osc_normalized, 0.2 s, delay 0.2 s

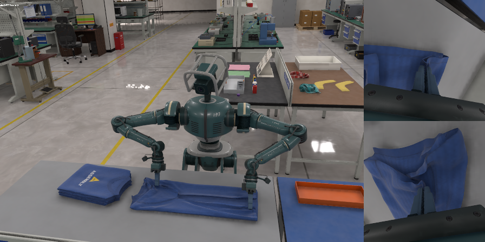R 351 -254 843, 36 0 -93, -93 1 -36, 3. L 470 258 833, 53 0 -85, 85 -1 53, 4. Base. Camera 1748 193 1875, -89 -18 -41, -18 98 -4

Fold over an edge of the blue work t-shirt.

[-0.003, -0.001, -0.002, 0.000, 0.000, 0.000, 1.00, 0.000, 0.000, 0.000, 0.000, 0.000, 0.000, 0.90, 0.000, 0.000, 0.000]
